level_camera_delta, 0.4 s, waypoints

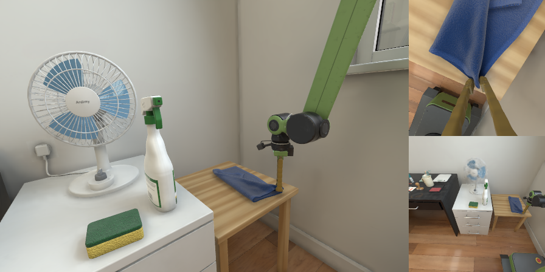R 278 390 675, 0 100 0, 30 0 95, 14. Camera 422, -2 23 97, 100 6 0

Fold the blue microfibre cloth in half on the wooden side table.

R504472499500501500520
